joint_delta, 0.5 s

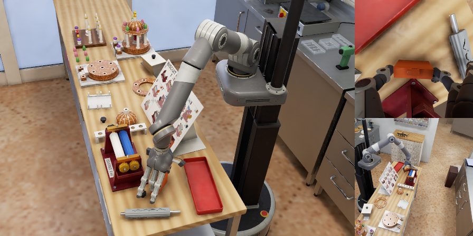R joints -47 52 -3 92 -7 42 -25, 478 418 60, 0 0 -100, 56 83 0, 97, tips 0 -62 176, 30 125 157, 0 58 178, -30 125 157. Torso joints 898. Base. Camera 625 1538 1333, -14 -76 -64, -99 13 5

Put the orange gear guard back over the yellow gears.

R499479499507494516497482t500522498i500486511m500469496r500486511 B500500500
